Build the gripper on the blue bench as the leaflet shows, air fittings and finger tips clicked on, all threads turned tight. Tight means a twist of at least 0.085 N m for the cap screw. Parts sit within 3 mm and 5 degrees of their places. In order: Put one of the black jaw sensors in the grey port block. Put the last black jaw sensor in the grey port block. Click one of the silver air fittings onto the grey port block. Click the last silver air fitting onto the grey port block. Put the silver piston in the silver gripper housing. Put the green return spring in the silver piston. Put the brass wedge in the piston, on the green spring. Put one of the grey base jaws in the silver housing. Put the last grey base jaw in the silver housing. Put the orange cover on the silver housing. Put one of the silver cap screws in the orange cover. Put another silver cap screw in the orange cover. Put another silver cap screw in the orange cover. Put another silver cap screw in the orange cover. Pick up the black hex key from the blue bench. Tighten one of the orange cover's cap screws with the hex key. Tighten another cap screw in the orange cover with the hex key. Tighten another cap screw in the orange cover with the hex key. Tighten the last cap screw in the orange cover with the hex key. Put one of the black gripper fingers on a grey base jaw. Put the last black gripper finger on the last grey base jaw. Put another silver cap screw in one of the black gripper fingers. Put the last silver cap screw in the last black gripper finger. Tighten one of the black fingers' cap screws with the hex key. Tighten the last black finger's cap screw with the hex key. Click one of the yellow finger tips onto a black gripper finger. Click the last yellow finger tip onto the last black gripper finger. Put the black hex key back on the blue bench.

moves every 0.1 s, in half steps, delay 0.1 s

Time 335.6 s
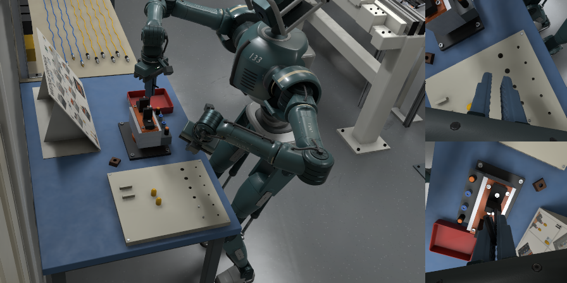C541 R475736574499600499450499413005e477691649 L514754532484588545591531473014e592709478

R494490519500388500500
R493494517500388500500
R493494517500388500500
R494496519500388500500
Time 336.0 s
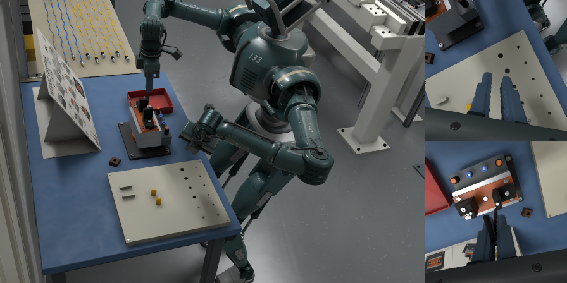C541 R474734578500600500533500406005e476693652 L514754532484588545591531473014e592709478

R494496519500388500500
R492498520500386500500
R493498517498388501500e501486520
R495500516500388500500e502484521
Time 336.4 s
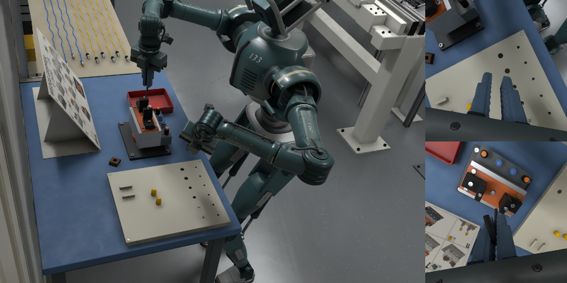C541 R472734582500600500593500463005e475695656 L514754532484588545591531473014e592709478

R494498519500388500500e498502519 L500500500
R494502519500388500500e497512515
R493502517500386500500e498510517
R493502517500388500500e501492520
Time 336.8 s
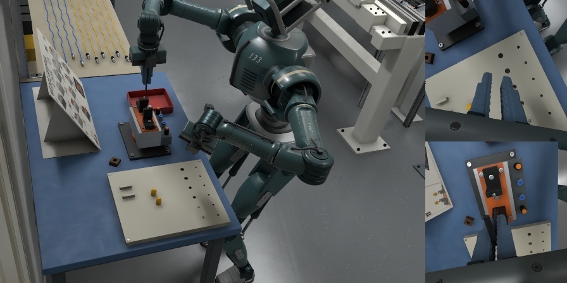C541 R471734586499600500589501546005e475694660 L513754532484588545591531473014e592709477

R493502517500388500500e502492521
R494504519500386500500e499504516
R494506519500386500500
R493506517500388500500
